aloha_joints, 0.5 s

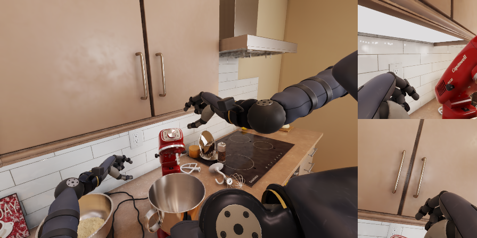R joints 132 -9 -87 109 36 -71 130, 344 293 514, 41 70 -58, 68 19 71, 29, tips 15 16 125, 15 77 126, 6 44 74, -10 40 66, -21 39 60. L joints 137 125 -119 97 130 -49 -24, 418 542 283, 55 -59 -59, -82 -23 -52, 32, tips 15 -14 125, 15 -79 126, 6 -44 74, -10 -40 66, -22 -39 60. Torso joints 814. Camera -154 283 650, 96 8 -28, 7 -100 -5
[2.396, 2.175, -2.085, 1.698, 2.273, -0.850, -0.411, 0.34, 0.015, -0.014, 0.125, 0.015, -0.079, 0.126, 0.006, -0.044, 0.074, -0.010, -0.040, 0.066, -0.022, -0.039, 0.060, 2.309, -0.149, -1.513, 1.905, 0.628, -1.242, 2.263, 0.30, 0.015, 0.016, 0.125, 0.015, 0.077, 0.126, 0.006, 0.044, 0.074, -0.010, 0.040, 0.066, -0.021, 0.039, 0.060, 0.814]

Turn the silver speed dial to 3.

[2.394, 2.170, -2.086, 1.697, 2.271, -0.849, -0.408, 0.34, 0.015, -0.014, 0.124, 0.015, -0.079, 0.126, 0.006, -0.044, 0.074, -0.010, -0.040, 0.066, -0.021, -0.039, 0.060, 2.308, -0.149, -1.515, 1.903, 0.628, -1.238, 2.260, 0.30, 0.016, 0.016, 0.124, 0.015, 0.077, 0.126, 0.006, 0.044, 0.074, -0.010, 0.040, 0.065, -0.021, 0.039, 0.060, 0.814]
